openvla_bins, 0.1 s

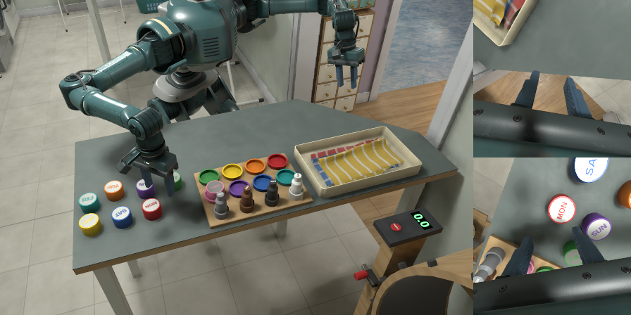R -203 78 1000, 1 74 67, -89 -30 35, 61. L 373 -250 1276, 20 83 52, -69 -26 68, 39. Base. Camera 822, -2 -74 -67

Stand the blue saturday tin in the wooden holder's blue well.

116 132 126 128 128 128 141 128 128 128 128 128 128 90 128 128 128
